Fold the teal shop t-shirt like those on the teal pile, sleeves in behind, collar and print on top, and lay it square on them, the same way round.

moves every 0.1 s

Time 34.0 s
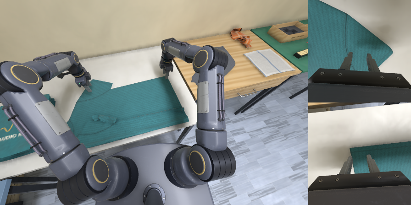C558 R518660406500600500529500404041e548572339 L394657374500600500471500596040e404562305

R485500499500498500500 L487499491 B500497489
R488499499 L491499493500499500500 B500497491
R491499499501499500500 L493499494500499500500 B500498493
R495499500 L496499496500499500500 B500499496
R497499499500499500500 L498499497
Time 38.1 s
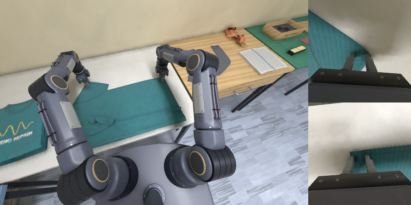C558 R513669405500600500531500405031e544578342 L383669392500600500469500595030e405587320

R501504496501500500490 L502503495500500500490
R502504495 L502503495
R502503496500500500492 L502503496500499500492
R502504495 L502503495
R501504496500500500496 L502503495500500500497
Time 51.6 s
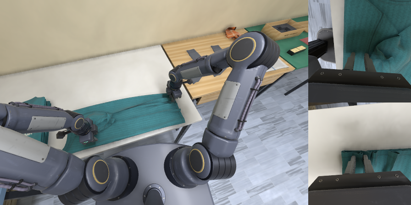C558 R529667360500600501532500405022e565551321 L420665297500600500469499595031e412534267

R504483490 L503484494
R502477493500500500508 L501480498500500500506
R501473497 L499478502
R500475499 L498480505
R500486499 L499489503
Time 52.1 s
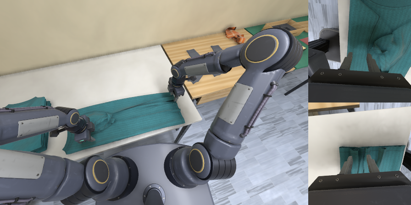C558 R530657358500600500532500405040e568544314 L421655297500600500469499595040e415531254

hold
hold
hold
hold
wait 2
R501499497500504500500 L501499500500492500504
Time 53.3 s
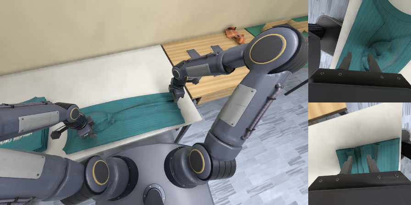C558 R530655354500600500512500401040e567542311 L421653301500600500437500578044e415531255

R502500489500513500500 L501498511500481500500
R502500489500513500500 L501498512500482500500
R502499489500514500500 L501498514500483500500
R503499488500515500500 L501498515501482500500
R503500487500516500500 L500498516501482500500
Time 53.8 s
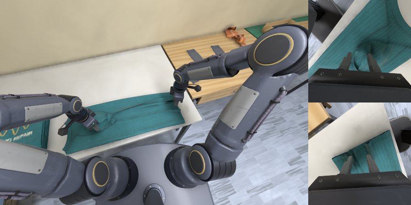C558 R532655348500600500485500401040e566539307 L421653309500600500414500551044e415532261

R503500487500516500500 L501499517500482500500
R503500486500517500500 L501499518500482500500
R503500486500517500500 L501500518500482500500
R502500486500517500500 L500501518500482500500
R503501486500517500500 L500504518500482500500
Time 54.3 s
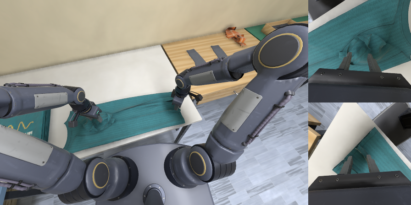C558 R533655340500600500454500411040e565537302 L421653319500600499402500519044e415533269

R503501486500517500500 L501508515501482500500
R503501486500517500500 L501512511501482500500
R503501486500517500500 L501514507500482500500
R503501487500517500500 L500514503500482500500
R503501487500516500500 L500514501500481500500
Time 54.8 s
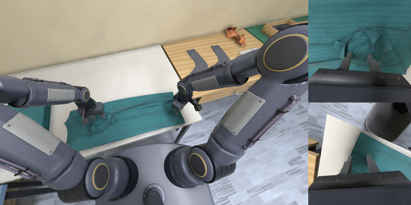C558 R535656333500600500428500431040e565534298 L421660324500600500401500484044e416537280

R502501488500515500500 L500513500500483500500
R502502488500515500500 L501512500501489500500
R502502489500514500500 L500510499501494500500
R503503490500513500500 L500508499
R502503491500512500500 L500506499500499500500
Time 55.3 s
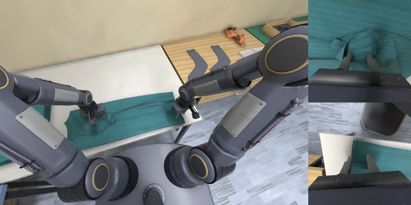C558 R536658328500600500412500453040e564533296 L421666324500600500405500469045e417539286

R502503492500511500500 L500504499
R501504493500510500500 L500502499
R501505494500509500500
R501505497500507500500 L501501499
R500502498500504500500
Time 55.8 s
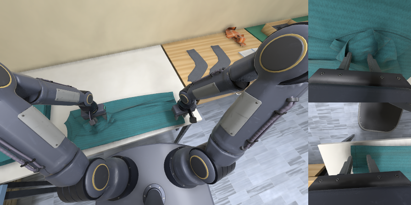C558 R536660325500600500405500468040e562533297 L421667324500600500405500468045e417539287

R500500499 L500501499500501500497
L500501499500501500509
L501501499500500500490
hold
hold
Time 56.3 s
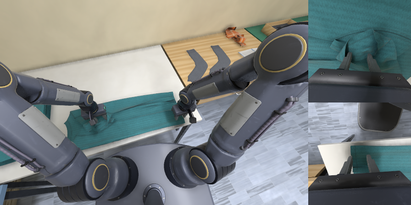C558 R536660325500600500405500468040e561533297 L421667324500600500405500468038e417539287

hold
L500500499500500500509
hold
hold
L501501499
hold
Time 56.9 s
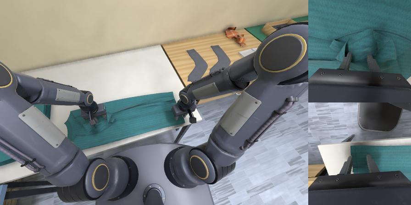C558 R536660325500600500405500468040e561533297 L421667324500600500405500468044e417539287

hold
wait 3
L502492499500501500492
L503483500
L507479503
L512479505
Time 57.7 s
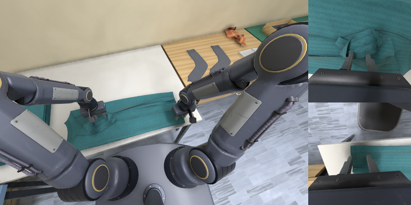C558 R536660325500600500405500468040e562533297 L423661325500600500405500469036e418537283

L517480508
L522482510
L526484512
L529486513
L532489515500500500503
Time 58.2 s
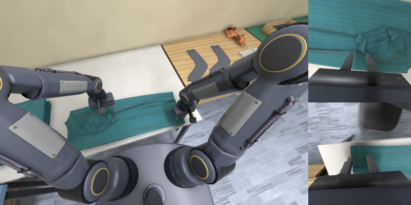C558 R536660325500600500405500468040e561533297 L437651332499600500405499469036e423534281

L533492515
L536493516
L537494517
L539495517
L540497517
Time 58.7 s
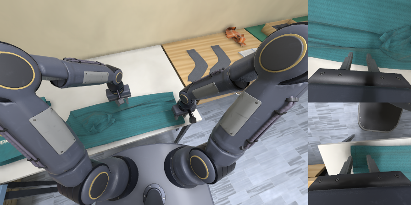C558 R536660325500600500405500468040e561533297 L455648341499600500405499469039e432536289

L540498517
L540498517
L542499517
L541500517
L541501517
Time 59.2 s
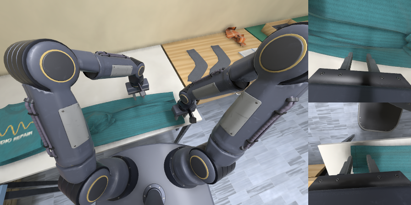C558 R536660325500600500405500468040e561533297 L480648352499600500405499469039e445541299

L540502516e522514519
L539503515e521515517
L538503514
L537503514
L535504514
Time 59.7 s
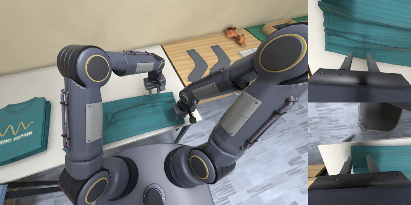C558 R536660325500600500405500468040e561533297 L501650360499600499405499469039e458549308

L533505512
L532506511
L530507511
L527507509
L525508508
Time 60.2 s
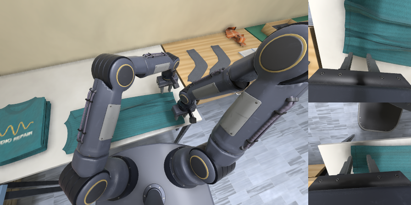C558 R536660325500600500405500468040e561533296 L518654367499600499405499469039e471560313

L521510507
L517513505
L511513503
L504508501
L500502500
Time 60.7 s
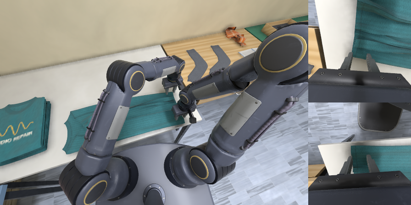C558 R536660325500600500405500468040e561533296 L525660369499600500405499469039e478568316

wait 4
L498499499
hold
hold
hold
R499503498 L498502499
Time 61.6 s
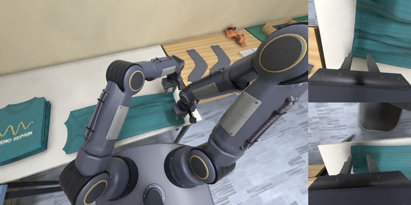C558 R536660325500600500405500468040e561533296 L525660369499600500405499469039e478568316

R499507498 L497506500
R498510498 L496510501
R498511498 L497511501
R499512498 L498512500
R500512498 L498512499
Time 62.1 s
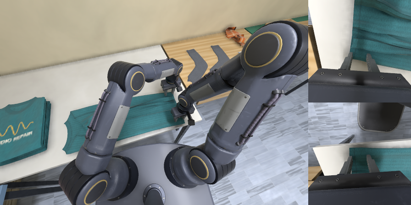C558 R536666325500600500405500468040e557535303 L523666370499600500405499469039e478570318

R500510498500500500497 L498510499500500499497
R499507499 L499508499
R499504499 L500505499500500500500
L499502499500500500496
hold
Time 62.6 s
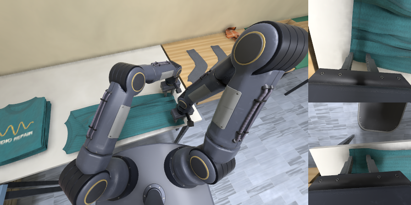C558 R536669325500600500405500468037e555537306 L523669370500600500405500469035e478572319

L499503499500500500503
hold
hold
hold
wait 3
R498504498500500500495 L498502498500500501494
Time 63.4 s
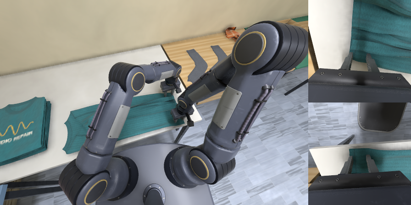C558 R536669325500600500405500468037e555537306 L523669370500600500405500469038e478572319

R497504498500500500490 L497502498500500501490
R497504498 L496503498
R497504498500500501490 L496503498500500500490
R496504498 L495502498
R496504497499500500496 L496503498499500500490
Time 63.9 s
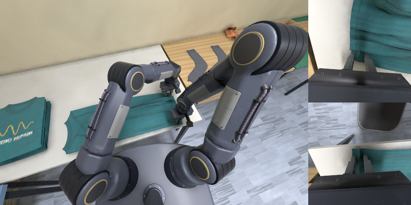C558 R535669325500600501405500469021e554536306 L522668370500600500405500469028e477571319

R496504497 L496503497
R496504498500500500493 L495502497500500501490
R496504497500500501500 L495502497
R496504497499500501496 L495503498500500500490
R496504498 L496503498499500500491
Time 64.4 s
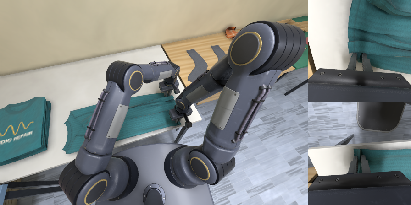C558 R533669324500600500405500469010e553536306 L521669369500600500405500469015e476570318

R496504498500500500495 L496502498499500500493
R496504498500500500495 L496502498500500500495
R496504497 L495502498
hold
hold
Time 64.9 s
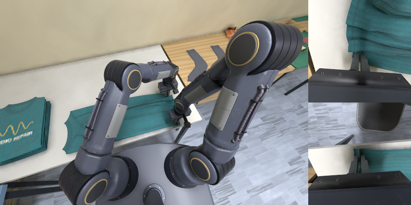C558 R532669324501600501405501469008e551536305 L520668369501600500405501469005e475569318

hold
L498502498500500501490
hold
hold
hold
R499501499 L498499500
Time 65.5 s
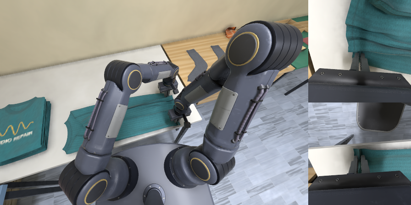C558 R532668323501600501405501469008e551536305 L520668369500600500405500469004e476569318

R498498499 L498495502
R498495499 L497493505
R498492500 L496491507
R498490501 L495491510
R497489502 L494491512
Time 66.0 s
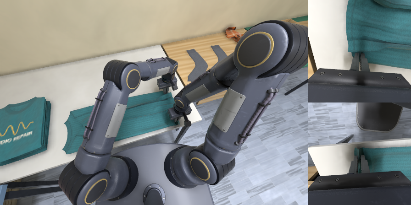C558 R532665324500600500405500469008e554535302 L518665373499600500405499469004e475569319

R496489502 L492492512
R495489501 L492491512
R495489501 L492490511
R496489500 L492490509
R496490499 L492489507
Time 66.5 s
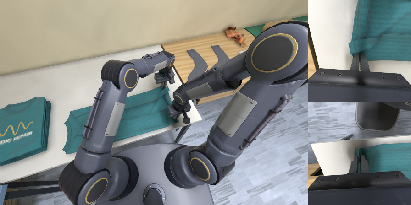C558 R530659325500600500405500469008e557533297 L514660379500600500405500469004e472570320

R496491499 L493489504
R497492499 L494490502
R498494498 L495491500
R498497498 L497494499
hold
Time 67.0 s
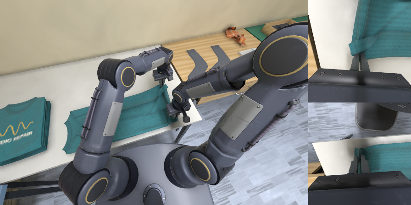C558 R528656325500600500405500469008e559532294 L511656380500600500405500469004e470568320

hold
hold
R500499499
hold
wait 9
R497492498 L497491499
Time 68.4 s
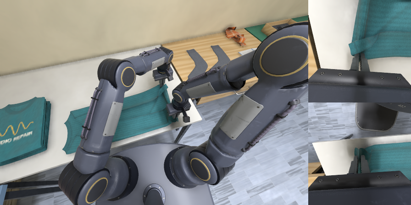C558 R528656325500600500405500469008e559532294 L511656380500600500405499469004e470569320

R495483497 L494483498
R493477496 L492477496
R491474496 L490473495
R488472496 L488471495
R486469495 L486469495
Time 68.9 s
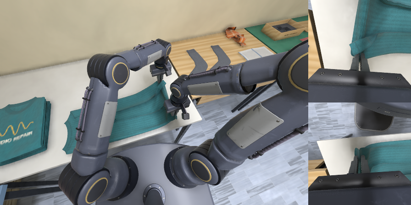C558 R524644323500600500405500469008e563529284 L507643379500600500405500469004e466561316

R485468495 L484468494
R483467494 L482466494
R481469493 L480468493
R479470492 L479470493
R479472492 L479472493
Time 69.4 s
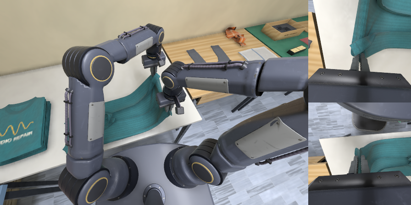C558 R515626320500600500405501469008e567528277 L497626376500600500405500469004e458551310

R479474493 L479473492
R479476493 L479475492
R481479492 L480479492
R483483493 L482482494
R486487495 L486486495
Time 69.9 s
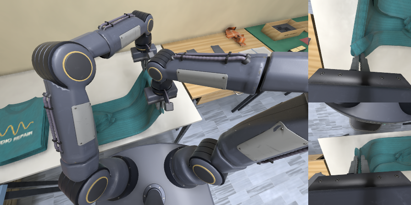C558 R504614317501600500405501469008e566528277 L487614372500600500405500469004e451544303

R492492497 L492492497
hold
R500500499
hold
hold
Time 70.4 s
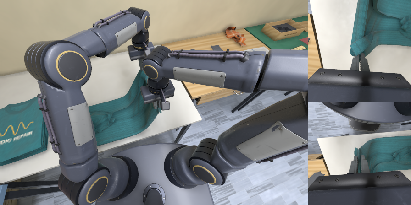C558 R502612316500600500405500469008e565528277 L485612372500600500405500469004e450543302

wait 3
R499500499 L501500499
hold
L500499499
hold
R500499498
hold
B500503500
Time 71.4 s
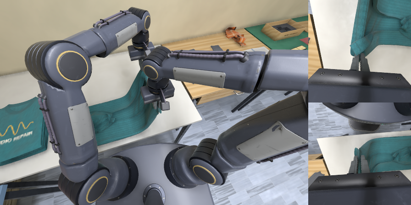C558 R502612316500600500405500469008e565528277 L485612372500600500405500469004e450543302

B498510500
B496521500
B494533500
B492542500
B491550500
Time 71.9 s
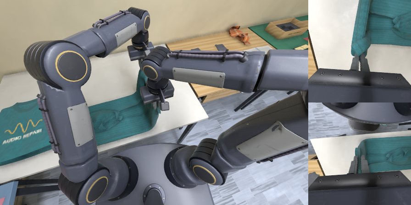C558 R502612316500600500405500469008e562528276 L484612372499600500405499469004e446543301

B490557499
B489561499
B488562500
B488563500
B489561500
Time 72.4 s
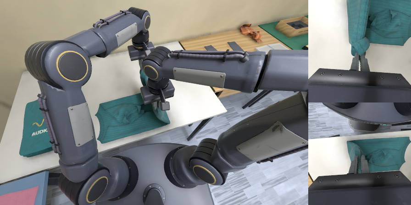C558 R502612316500600500405500469008e565528277 L485612372500600500405500469004e450543303

B489558500
B490553500
B492545500
B494535500
B495524500
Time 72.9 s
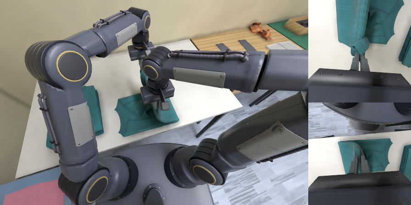C558 R503612316501600500405501469008e566528277 L485612372500600500405500469004e451543303

B497514500
hold
hold
hold
hold
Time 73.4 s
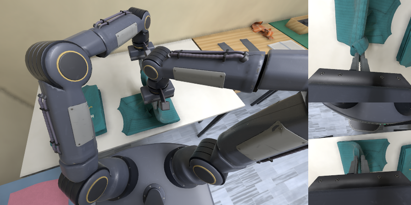C558 R502612316500600500405500469008e565528277 L485612372500600500405499469004e450543302

L499499498
hold
hold
hold
hold
R495504498501500498500 L495503497501500498500
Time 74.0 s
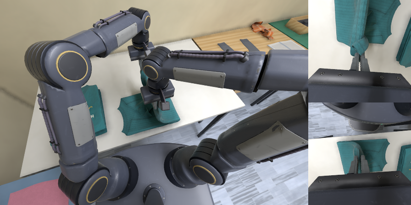C558 R502613316501600500405501469008e565528277 L485612372500600500405500469004e450543302

R489508496502500495500 L489508496502500495500
R485510495502500493500 L485511495502500493500
R483512494502500493500 L484513494502500493500
R483515494503500493500 L483514494503500492500
R482516494503500492500 L483516494503500491500
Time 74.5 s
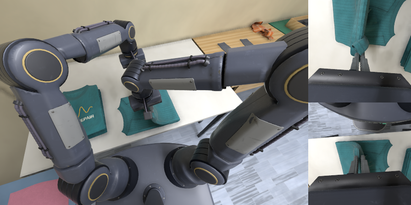C558 R494620314514599505406515469008e553528284 L477620369513599504406514469004e439540298

R481518494503500491500 L482518494503500490500
R480521494504500490500 L481521494504500489500
R480523494504500489500 L480522494504499489500
R480524494504500489500 L481524493504499489500
R481525495504499489500 L482525494504500489500
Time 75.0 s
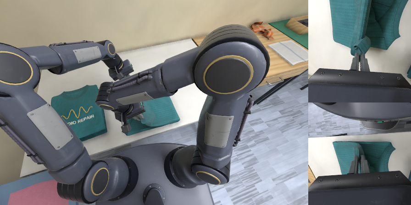C558 R483632311534594511411535471007e529531291 L466633366533594511411535471004e426540294

R482526494503499489500 L483525494504500489500
R484527495503500489500 L484526494503500489500
R485527495504500490500 L485528495503500489500
R486527496504500490500 L487527496504500489500
R487526496504500490500 L489526496504500489500
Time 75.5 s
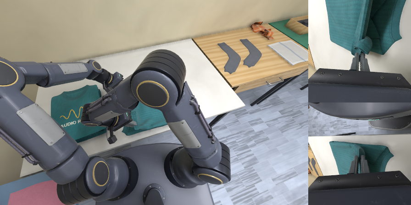C558 R474648309552584517421555474007e502543292 L458648364552584517420555474004e411548295

R490525496503500491500 L491524496504500490500
R492523497503500492500 L492523496503500491500
R493521498503500492500 L493521497503500492500
R494520498503499493500 L494520497503500492500
R496518498502499494500 L496517498502500493500
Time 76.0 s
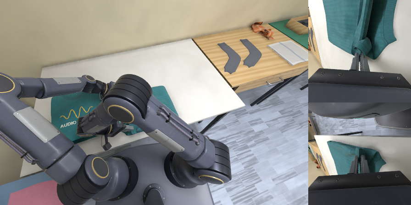C558 R469660308564574522430568477007e486558290 L454660362565573522430568477004e396561297

R497515498502500495500 L497514498501500495500
R498508499 L499508499501500497500
hold
R502500499500500500500
hold
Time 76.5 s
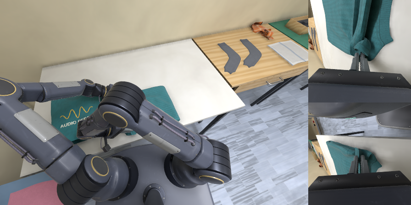C558 R468663307567571523433570478007e481563289 L453663362567570522433571478004e392567297

hold
hold
hold
L502499499
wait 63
R501499499
R499499499 L498500498
R496499499 L495500497
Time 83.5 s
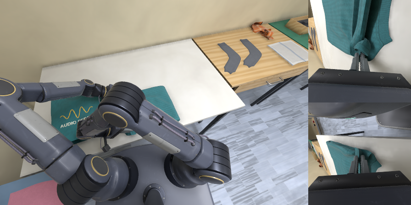C558 R468663307567571523433570478007e481563289 L452663362567570522433571478004e391567297

R494499498 L494499496
R494499497 L495499497
R496500497 L496499498
R497500498500500500515 L497499498500500500518
hold
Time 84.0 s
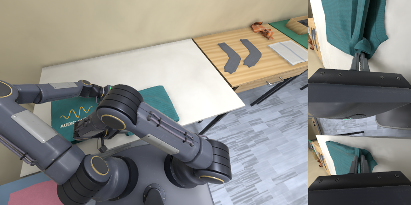C558 R465663306567571522433570478007e480565288 L450663361567570522433571478004e390567296

L500499499
hold
hold
hold
hold
R498497499 L498497499
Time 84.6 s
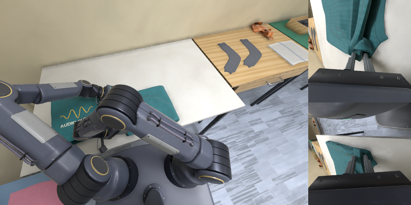C558 R465663306567571522433571478022e480565288 L449663361567570522433571478022e390567295

R495494498 L495494497
R493491496500500501500 L493491496500500501500
R491489496499500502500 L492489496499500503500
R490486496498500505500 L490486496498500506500
R490483495498500508500 L489483496498500508500
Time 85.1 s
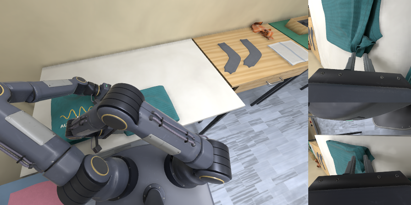C558 R460657305563575521429566476022e481563288 L444657359563575521429566476022e392561292

R491480495497500512500 L491480496497500511500
R493477496495500514500 L494478496495500514500
R498477499495500516500 L499477498494500516500
R502478500495500517500 L502477500494500517500
R507480501494500517500 L506479502494500518500
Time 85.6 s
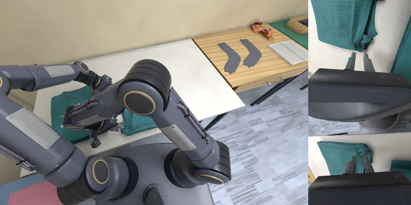C558 R458645304539591514414541471022e496547290 L442646358540591513414542471022e407546289

R510483502494500516500 L509483502495500517500
R507490501497500510500 L507490502497500510500
L503496500
R499500499
hold
